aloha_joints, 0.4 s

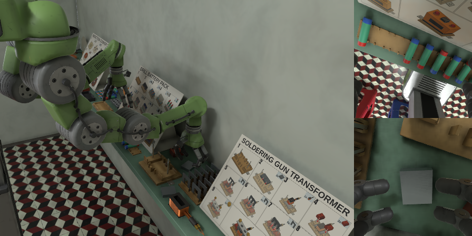R joints -15 20 38 33 143 112 48, 590 -60 35, 0 0 -100, -35 94 0, 48, tips 18 -32 131, 18 32 130, -18 32 130, -18 -32 130. L joints 26 -22 83 51 122 145 -151, 440 372 149, 0 0 -100, 39 -92 0, 126, tips 18 74 147, 18 -74 147, -18 -74 147, -18 74 147. Torso joints 744. Base. Camera -22 -911 787, 47 75 -47, 86 -51 6
[0.453, -0.390, 1.446, 0.893, 2.132, 2.534, -2.636, 1.00, 0.018, 0.074, 0.147, 0.018, -0.074, 0.147, -0.018, -0.074, 0.147, -0.018, 0.074, 0.147, -0.264, 0.353, 0.669, 0.576, 2.502, 1.953, 0.837, 0.38, 0.018, -0.032, 0.131, 0.018, 0.032, 0.130, -0.018, 0.032, 0.130, -0.018, -0.032, 0.130, 0.744, 0.000, 0.000, 0.000]

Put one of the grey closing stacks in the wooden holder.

[0.453, -0.389, 1.446, 0.891, 2.131, 2.534, -2.637, 1.00, 0.018, 0.074, 0.147, 0.018, -0.074, 0.147, -0.018, -0.074, 0.147, -0.018, 0.074, 0.147, -0.264, 0.355, 0.656, 0.579, 2.512, 1.932, 0.845, 0.38, 0.018, -0.032, 0.131, 0.018, 0.031, 0.130, -0.018, 0.031, 0.130, -0.018, -0.031, 0.130, 0.744, 0.000, 0.000, 0.000]
